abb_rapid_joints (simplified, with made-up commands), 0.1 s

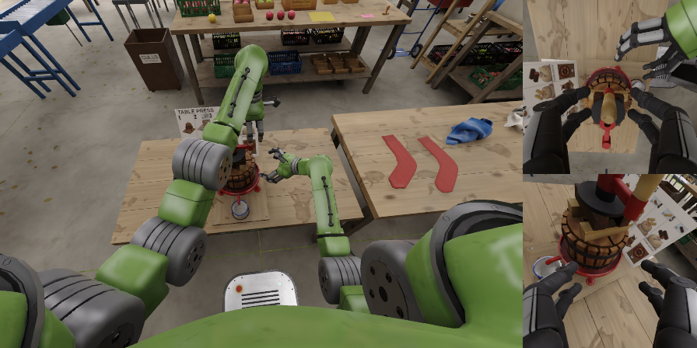R joints 5 -35 69 65 62 -80 34, 553 -92 259, 54 54 -64, 83 -46 31, 90, tips 18 -53 147, 18 53 147, -18 53 147, -18 -53 147. L joints -24 44 50 13 51 -136 76, 619 -38 391, 0 0 -100, -100 -3 0, 56, tips 18 36 147, 18 -36 147, -18 -36 146, -18 36 147. Torso joints 796. Base. Camera 103 -9 909, 53 -6 -84, -11 -99 0
T_ROB_R: MoveAbsJ [5.0,-35.0,69.4,65.2,61.9,-79.8,34.0], v10, fine, tool0;
T_ROB_R: g_MoveTo 89.9;
T_ROB_R: Set_thumb [18.4,-53.1,147.0];
T_ROB_R: Set_index [18.4,52.8,146.8];
T_ROB_R: Set_middle [-18.4,52.8,146.9];
T_ROB_R: Set_ring [-18.4,-52.6,147.3];
T_ROB_L: MoveAbsJ [-23.5,44.5,49.6,12.7,51.2,-135.8,76.1], v10, fine, tool0;
T_ROB_L: g_MoveTo 55.9;
T_ROB_L: Set_thumb [18.4,36.1,146.6];
T_ROB_L: Set_index [18.4,-35.8,146.5];
T_ROB_L: Set_middle [-18.4,-35.8,146.5];
T_ROB_L: Set_ring [-18.4,36.1,146.6];
Set_torso [796.4];
Set_base [0.0,0.0,0.0];

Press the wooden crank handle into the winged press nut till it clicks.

T_ROB_R: MoveAbsJ [4.9,-34.9,69.1,65.5,61.8,-79.7,34.0], v20, fine, tool0;
T_ROB_R: g_MoveTo 90.1;
T_ROB_R: Set_index [18.4,53.1,146.8];
T_ROB_R: Set_middle [-18.4,53.1,146.9];
T_ROB_R: Set_ring [-18.4,-53.0,147.3];
T_ROB_L: MoveAbsJ [-21.1,42.7,56.2,13.1,59.9,-139.8,82.4], v300, fine, tool0;
T_ROB_L: g_MoveTo 56.3;
T_ROB_L: Set_thumb [18.4,36.2,146.5];
T_ROB_L: Set_index [18.4,-35.5,146.4];
T_ROB_L: Set_middle [-18.4,-35.3,146.7];
T_ROB_L: Set_ring [-18.4,36.5,146.9];
Set_torso [797.3];
Set_base [0.1,0.0,0.0];
